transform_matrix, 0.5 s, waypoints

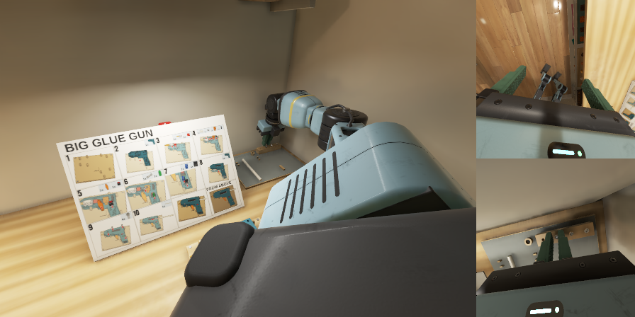R 310 -868 55, 20 -21 -96, -71 -70 0, 11. L 456 252 280, 0 0 -100, 41 -91 0, 110. Base. Head -70 34. Camera 163 -84 490, 28 -78 -55, -94 -34 0
right matrix: 0.671 -0.714 0.202 0.310 -0.683 -0.701 -0.207 -0.868 0.289 0.001 -0.957 0.055; gripper: 0.011
left matrix: 0.912 0.409 -0.002 0.456 0.409 -0.912 -0.004 0.252 -0.003 0.003 -1.000 0.280; gripper: 0.110
base: 0.000 0.000 0.000
head: -1.226 0.585

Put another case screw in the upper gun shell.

right matrix: 0.669 -0.716 0.200 0.311 -0.686 -0.698 -0.205 -0.869 0.286 0.000 -0.958 0.047
left matrix: 0.912 0.410 0.001 0.456 0.410 -0.912 -0.001 0.252 0.000 0.001 -1.000 0.281
base: -0.001 0.000 0.000
